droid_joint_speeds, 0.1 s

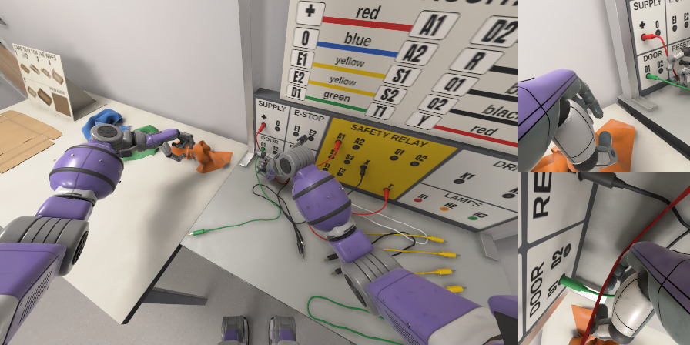R joints 41 9 -28 95 24 -68 160, 568 5 893, 69 70 -21, -6 -24 -97, 12, tips 18 28 108, 18 66 108, 6 44 72, -10 40 65. L joints 55 35 -14 59 96 -70 -51, 574 248 916, 1 -53 -85, -74 56 -36, 11, tips 17 -29 107, 17 -66 108, 7 -44 74, -10 -40 66. Torso joints 478. Base. Head 0 52. Camera 136 0 1362, 62 0 -79, 0 -100 0

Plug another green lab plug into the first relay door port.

[0.18, 0.20, -0.37, 0.37, 0.25, -0.68, -0.56, 0.88, 0.000, 0.000, 0.000, 0.002, -0.010, 0.000, 0.000, 0.000, 0.000, 0.000, 0.000, 0.000, -0.04, 0.02, -0.15, 0.33, -0.16, -0.01, 0.20, 0.88, 0.000, 0.000, 0.000, 0.000, 0.000, 0.000, 0.000, 0.000, 0.000, 0.000, 0.000, 0.000, 0.000, 0.000, 0.000, 0.00, 0.00, 0.00]
